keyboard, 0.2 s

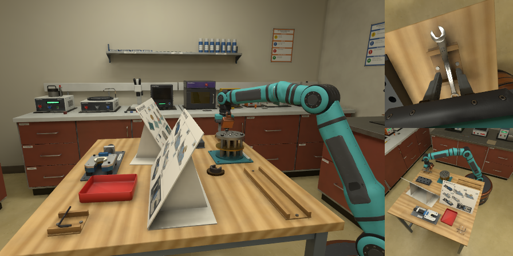R 192 371 1411, -5 100 4, 99 4 13, 32. Base. Camera 1262, 0 23 97, 100 0 0

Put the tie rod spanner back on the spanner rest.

> d7 r22 s19 i1 e8 j2 z4
